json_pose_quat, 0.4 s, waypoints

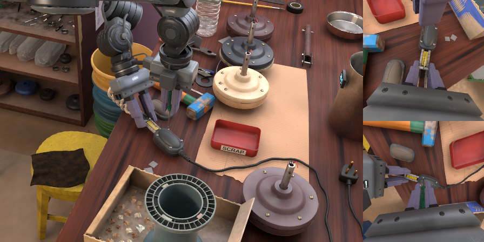R 494 77 107, 0 -1 -100, 99 -11 0, 13. L 431 103 21, 52 -37 -77, -58 -81 0, 25. Camera 642 -720 782, -11 74 -66, 97 23 9
{"right": {"position": [0.494, 0.077, 0.107], "rotation": [0.002, 0.745, 0.667, -0.002], "gripper": 0.013}, "left": {"position": [0.431, 0.103, 0.021], "rotation": [0.106, 0.896, -0.285, 0.324], "gripper": 0.025}}

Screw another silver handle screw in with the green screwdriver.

{"right": {"position": [0.493, 0.077, 0.103], "rotation": [0.000, 0.959, 0.284, -0.002], "gripper": 0.000}, "left": {"rotation": [0.105, 0.895, -0.287, 0.325], "gripper": 0.000}}
